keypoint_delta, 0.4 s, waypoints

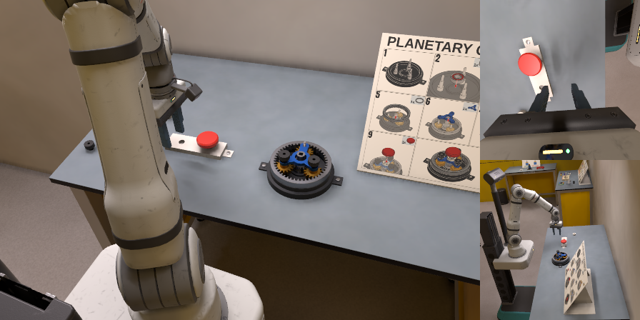R -199 619 726, 0 100 0, -44 0 -90, 45. Camera 710, -5 70 71, 100 7 0

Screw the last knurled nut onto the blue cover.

R411506525472500505528500492
